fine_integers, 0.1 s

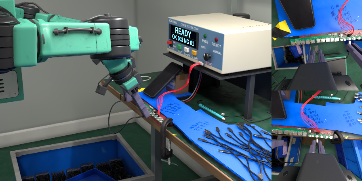R 522 115 13, 47 -2 -88, -3 -100 0, 8. L 518 242 23, 14 -1 -99, -4 -100 0, 11. Camera -1 -948 497, 40 86 -33, 91 -42 -1
52186,11491,1298,30375,-480,7650,789,51825,24191,2348,31268,-548,2229,1119

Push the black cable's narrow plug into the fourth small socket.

52422,11490,1288,30383,-483,7657,0,51821,24191,2353,31268,-548,2229,0
